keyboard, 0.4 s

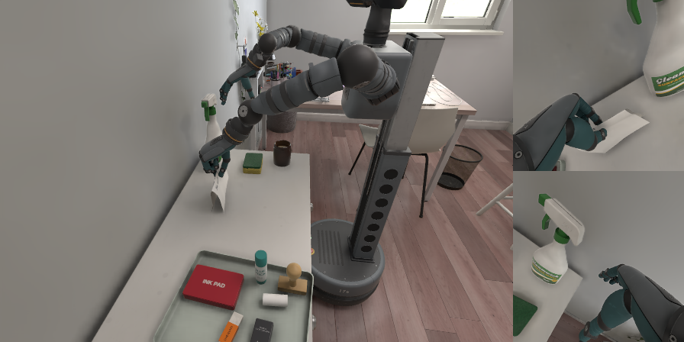R -71 358 958, 0 100 0, -99 0 14, 96, tips 15 -12 123, 21 106 124, 4 106 125, -13 107 122, -28 104 102. L -123 455 640, 0 100 0, 100 0 -3, 0, tips 16 -37 124, 17 -51 125, 6 -43 66, -10 -40 59, -21 -40 53. Camera 1378, -1 57 82, 100 2 0

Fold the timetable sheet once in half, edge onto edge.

L> r4 thumb 0 2 1 index -1 -3 1 middle 0 0 3 ring 0 -1 3 little 0 0 3
